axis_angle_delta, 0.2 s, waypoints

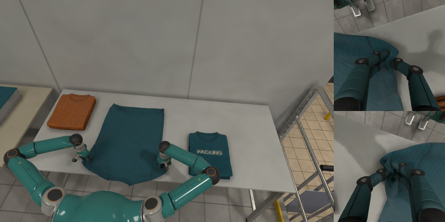R 432 -258 38, -2 0 -100, -34 94 0, 0, tips 0 -5 145, 12 9 146, -12 9 146. L 431 253 41, 0 0 -100, 32 95 0, 0, tips 0 6 145, 12 -8 147, -12 -9 145. Base. Camera -235 -281 1332, 67 2 -74, 8 -100 4

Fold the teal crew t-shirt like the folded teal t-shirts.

right position: -0.1 -0.2 0.0; thumb: 0.0 2.9 -2.0; index: 0.0 -2.4 -1.2; middle: 0.0 -2.2 -1.1
left position: 0.0 0.5 0.0; thumb: 0.0 -2.9 -1.9; index: 0.0 2.4 -1.2; middle: 0.0 2.0 -1.0
